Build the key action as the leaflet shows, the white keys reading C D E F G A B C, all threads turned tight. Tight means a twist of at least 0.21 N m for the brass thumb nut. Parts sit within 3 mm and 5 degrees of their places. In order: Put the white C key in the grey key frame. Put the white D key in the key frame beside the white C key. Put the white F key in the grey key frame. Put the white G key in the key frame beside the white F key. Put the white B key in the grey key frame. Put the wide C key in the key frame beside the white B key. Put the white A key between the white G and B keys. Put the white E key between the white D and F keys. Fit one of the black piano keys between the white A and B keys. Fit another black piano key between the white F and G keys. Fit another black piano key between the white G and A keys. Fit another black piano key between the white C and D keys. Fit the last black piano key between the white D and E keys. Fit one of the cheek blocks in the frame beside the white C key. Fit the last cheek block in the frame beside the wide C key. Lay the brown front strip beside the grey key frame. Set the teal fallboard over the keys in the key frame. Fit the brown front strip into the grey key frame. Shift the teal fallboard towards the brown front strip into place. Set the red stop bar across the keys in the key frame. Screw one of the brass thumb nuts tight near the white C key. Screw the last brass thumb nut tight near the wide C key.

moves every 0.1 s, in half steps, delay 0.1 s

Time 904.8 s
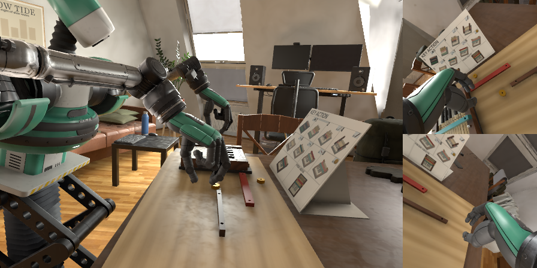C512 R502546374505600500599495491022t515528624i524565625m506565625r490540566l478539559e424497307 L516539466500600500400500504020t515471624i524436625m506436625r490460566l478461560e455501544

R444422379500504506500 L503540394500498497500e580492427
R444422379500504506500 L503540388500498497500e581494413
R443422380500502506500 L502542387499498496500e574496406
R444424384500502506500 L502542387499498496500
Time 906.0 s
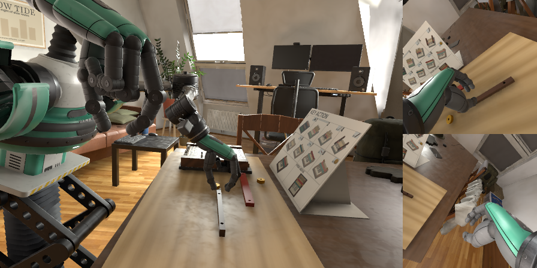C512 R479513323501600500599499487022t515528624i524565625m506565625r490540566l478539559e389512302 L518568413505600500400505501020t515471624i524436625m506436625r490460566l478461560e486507498

L498524501
hold
hold
hold
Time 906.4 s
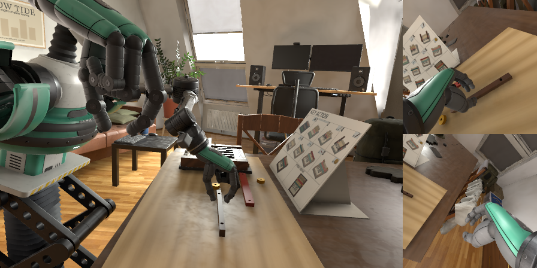C512 R479513323500600500599500487022t515528624i524565625m506565625r490540566l478539559e389512302 L518574413505600500400505501020t515471624i524436625m506436625r490460566l478461560e486510497

L503512500
L504524499497500500500
L503532500
L500528500
L498518501
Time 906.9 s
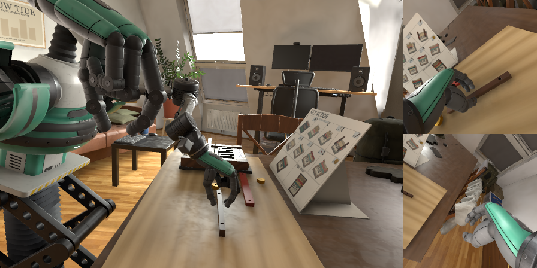C512 R479513323500600500599500487022t515528624i524565625m506565625r490540566l478539559e389512302 L519577413505600499400505501020t515471624i524436625m506436625r490460566l478461560e486512497

hold
hold
hold
Lt500495500i500505500m500505500
hold
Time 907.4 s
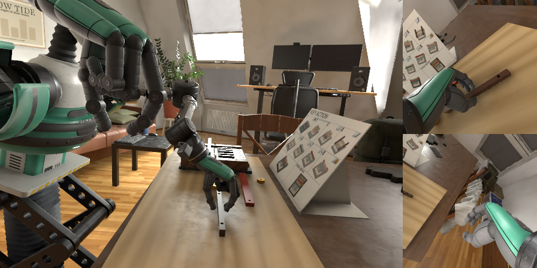C512 R479513323500600500599500487022t515528624i524565625m506565625r490540566l478539559e389512302 L519580413505600499400505501019t515470624i524436625m506436625r490460566l478461560e486513497

Lt500495500i500505500m500506500
Lt500496500i500505500m500506500
Lt500499499i500501499m500501499
Lt501492497i499503498m500503497r500500499l501500499
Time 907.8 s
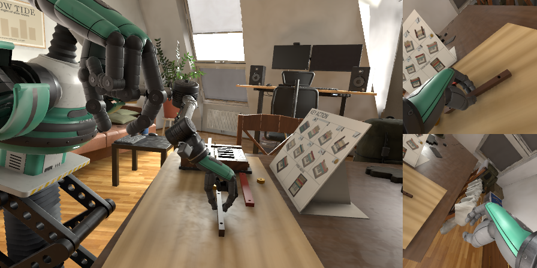C512 R479513323500600500599500487022t515528624i524565625m506565625r490540566l478539559e389512302 L519580413505600499400505501010t515467625i524442626m506442626r490460566l478461560e486513497

Lt502484494i499506497m499506496r500500497l501500497
Lt502481493i498508497m499508496
L500490500t502483494r500500497l501500497
L500472500r500500497
